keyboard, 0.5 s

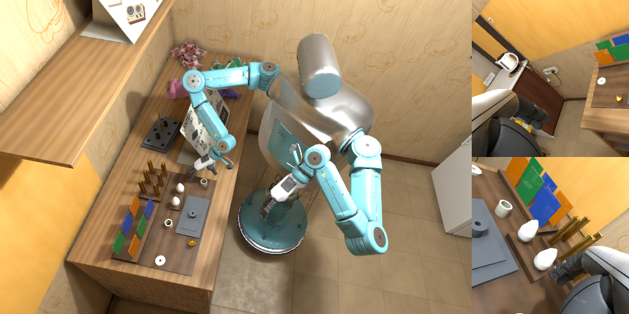R -75 1173 719, 0 100 0, -97 0 -22, 96, tips 15 -12 123, 24 105 125, 6 106 125. L 193 884 444, 0 100 0, 77 0 64, 96, tips 15 12 123, 21 -106 124, 4 -106 125. Base. Camera 1271, 5 82 58, 100 -7 0

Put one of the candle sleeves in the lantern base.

R> d1 f30 x38 thumb 0 22 1 index 0 -22 0 middle 0 -22 0
